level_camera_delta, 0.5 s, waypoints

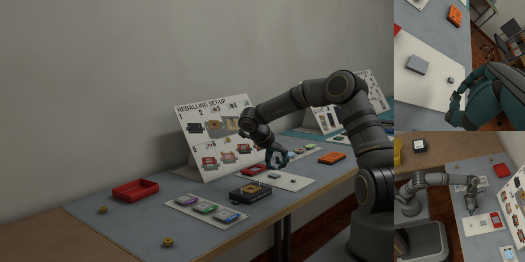R 251 426 1200, 0 100 0, 94 0 34, 6, tips 14 25 90, 15 51 91, 5 37 54. Base. Camera 487, -1 23 97, 100 5 0

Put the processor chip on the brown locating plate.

R465500475500408500494t500502499i500497499m500500500 B500500500
